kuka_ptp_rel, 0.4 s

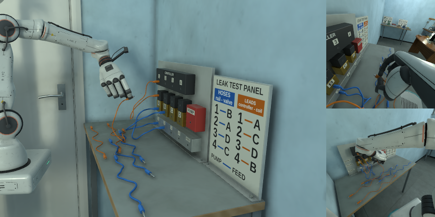R joints -36 -2 107 -74 98 110, 549 128 204, 42 2 -91, 7 -100 1, 0, tips 24 54 155, 30 77 157, 9 62 94, -14 60 84, -31 57 76. Torso joints 403. Base. Camera 545 -1131 436, 12 97 -21, 99 -12 2

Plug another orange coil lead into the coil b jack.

PTP_REL {A1 1.79, A2 9.91, A3 -13.82, A4 2.53, A5 -2.04, A6 -10.70}
GRIP(0.4)
SET_thumb({thumb_x 0.7, thumb_y 1.3, thumb_z -1.0})
SET_index({index_x 0.4, index_y -1.2, index_z -1.1})
SET_middle({middle_x 0.0, middle_y 1.0, middle_z -0.8})
SET_ring({ring_x -0.9, ring_y -0.2, ring_z -0.8})
SET_little({little_x 0.6, little_y 1.1, little_z -1.7})
